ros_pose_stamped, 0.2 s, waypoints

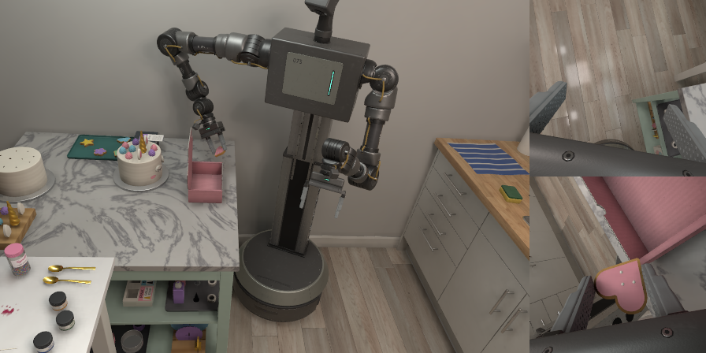R 128 -370 955, 30 55 -78, 2 -82 -57, 53. L 521 170 1099, 53 0 -85, 1 -100 0, 110. Base. Camera 1569 238 1953, -78 -20 -59, -32 94 10
right_pose: {position: {x: 0.1282, y: -0.3700, z: 0.9551}, orientation: {x: -0.943, y: 0.035, z: -0.148, w: 0.295}}
right_gripper: {position: 0.0535}
left_pose: {position: {x: 0.5210, y: 0.1696, z: 1.0985}, orientation: {x: 0.961, y: 0.004, z: 0.276, w: 0.000}}
left_gripper: {position: 0.1100}
base: {forward: 0.0000, left: 0.0000, turn_left: 0.000}

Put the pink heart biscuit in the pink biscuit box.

right_pose: {position: {x: 0.1616, y: -0.3647, z: 0.9491}, orientation: {x: -0.956, y: -0.037, z: -0.205, w: 0.207}}
right_gripper: {position: 0.0510}
left_pose: {position: {x: 0.5209, y: 0.1695, z: 1.0983}, orientation: {x: 0.961, y: 0.004, z: 0.276, w: 0.000}}
